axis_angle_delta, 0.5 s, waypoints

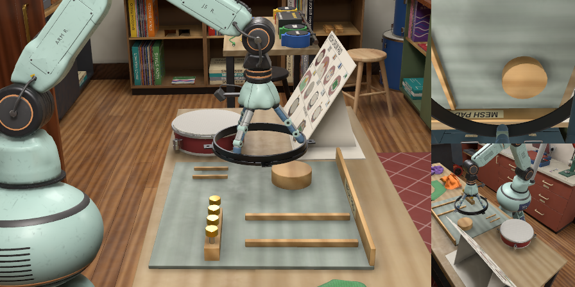R 15 -537 988, 0 0 -100, 86 -52 0, 142, tips 0 -98 136, 82 49 141, -85 48 139. Base. Camera -1341 -509 1538, 92 5 -38, 4 -100 -3

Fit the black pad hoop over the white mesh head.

position: 11.3 4.6 1.4; rotation: 0.02 -0.02 -1.00 15.9; thumb: 0.0 -1.2 -0.8; index: 1.5 0.5 -2.3; middle: -1.2 0.7 -2.0
base: 0.0 0.0 0.0
